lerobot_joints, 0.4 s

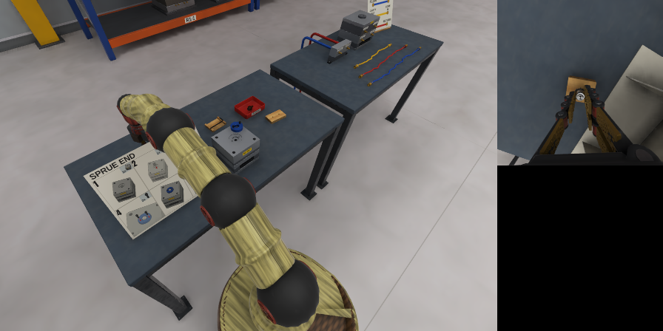R joints 8 58 12 47 0 62 -121, 832 -118 72, 1 0 -100, -92 -39 -1, 18. Torso joints 244. Camera 32 133 909, 41 -46 -79, -75 -66 1
{"j1.pos": 8.4, "j2.pos": 58.1, "j3.pos": 12.4, "j4.pos": 46.9, "j5.pos": 0.0, "j6.pos": 61.8, "j7.pos": -121.1, "grip.pos": 14, "t1.pos": 243.8}

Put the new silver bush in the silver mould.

{"j1.pos": 8.6, "j2.pos": 54.3, "j3.pos": 11.4, "j4.pos": 48.3, "j5.pos": 0.0, "j6.pos": 65.2, "j7.pos": -120.7, "grip.pos": 8, "t1.pos": 243.9}
